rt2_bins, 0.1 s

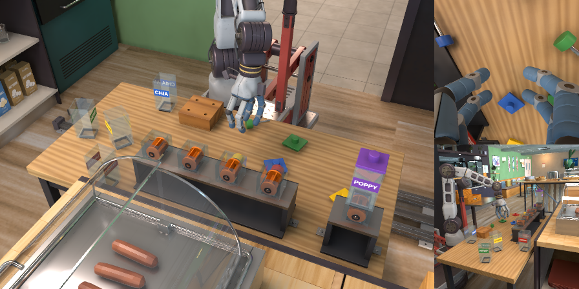R 661 249 103, 18 1 -98, -97 16 -17, 45, tips 18 -30 146, 18 31 147, -18 30 146, -18 -30 146. Base. Camera 1538 699 865, -65 -40 -65, -52 86 -1

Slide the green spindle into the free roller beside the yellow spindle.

0 123 126 126 125 126 142 165 128 128 128 128 128 128 128 128 128 128 128 128 128 128 128
